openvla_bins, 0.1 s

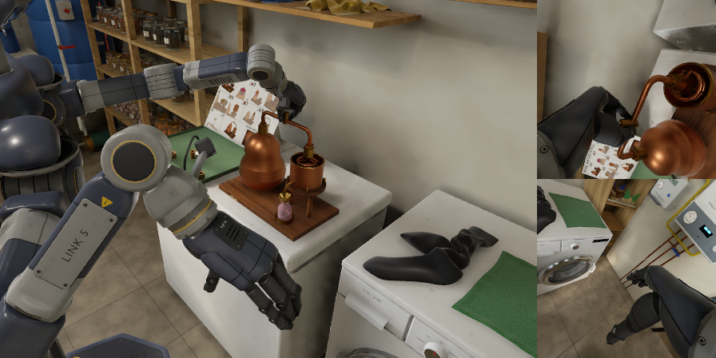R -25 157 497, 1 83 55, 96 15 -25, 96, tips 15 -12 123, 21 106 124, 4 106 125, -13 107 122, -28 104 102. L 53 -182 1083, -19 52 83, -92 21 -34, 5, tips 15 -32 125, 16 -59 126, 7 -45 63, -10 -43 56, -22 -42 51. Base. Camera 712, 2 -85 -53

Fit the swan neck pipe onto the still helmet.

128 128 128 128 128 128 255 128 128 128 128 128 128 128 128 128 128 128 128 128 128 128 128 128 128 128 128 128 0 128 136 131 127 121 131 128 128 128 128 128 128 128 128 128 128 128 128
